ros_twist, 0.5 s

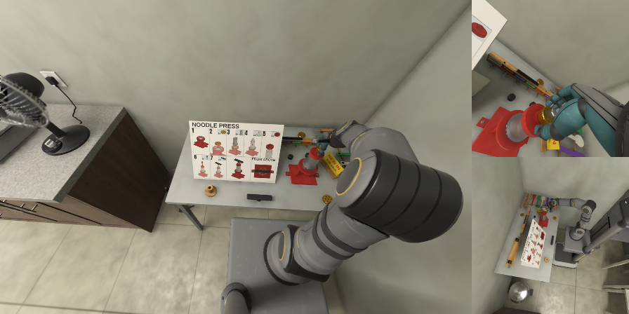R 446 -169 223, -1 0 -100, 96 -28 -1, 37, tips 13 14 104, 18 64 106, 3 64 105. Base. Head 3 54. Camera 12 162 737, 59 3 -81, 5 -100 0

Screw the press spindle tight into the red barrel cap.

twist: {linear: {x: 0.001, y: 0.000, z: 0.001}, angular: {x: 0.01, y: -0.01, z: 1.75}}
gripper: {position: 0.038}
thumb: {thumb_x: 0.000, thumb_y: 0.000, thumb_z: 0.000}
index: {index_x: 0.000, index_y: 0.000, index_z: 0.000}
middle: {middle_x: 0.000, middle_y: 0.000, middle_z: 0.000}
cmd_vel: {linear: {x: 0.000, y: 0.000}, angular: {z: 0.000}}
head: {pan: 0.00, tilt: 0.00}
